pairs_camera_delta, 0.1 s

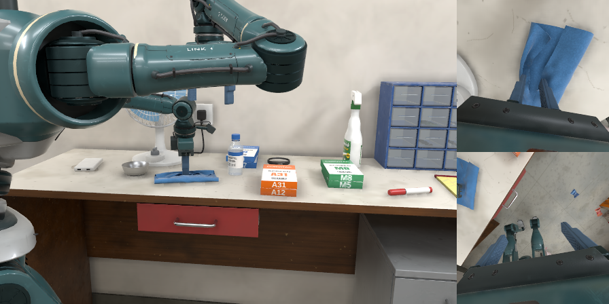R -42 -125 900, 0 98 22, 72 15 -67, 110. L -138 57 1284, -3 91 41, 15 41 -90, 28. Base. Camera 469, 1 -98 -22

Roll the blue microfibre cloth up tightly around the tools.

R: position x=+0 y=+0 z=+0 | L: position x=+0 y=+5 z=+1 rotation rx=-0.1 ry=+0.0 rz=+0.0 | base forward=+0 left=+0 turn_left=+0.0
